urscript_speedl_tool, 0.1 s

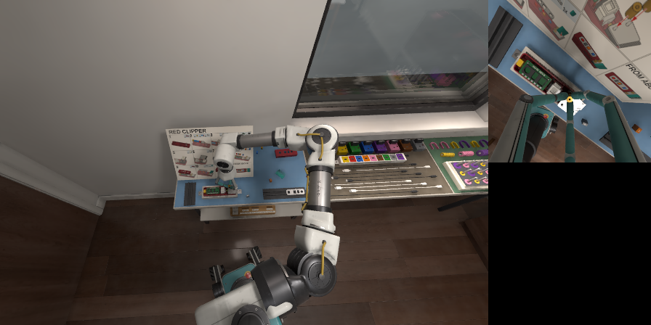R -80 951 402, -1 100 1, 97 0 23, 7, tips 0 -10 198, 8 5 199, -9 6 199. Base. Head -22 60. Camera 1009, 0 87 49, 100 0 0

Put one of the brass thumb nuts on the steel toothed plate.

speedl(in_tool([0.008, 0.002, -0.004, -0.02, 0.00, 2.08]), a=5)
rq_move(255)
set_thumb([0.000, 0.000, 0.000])
set_index([0.000, 0.000, 0.000])
set_middle([0.000, 0.000, 0.000])
set_base([0.000, 0.000, 0.00])
set_head([0.00, 0.00])
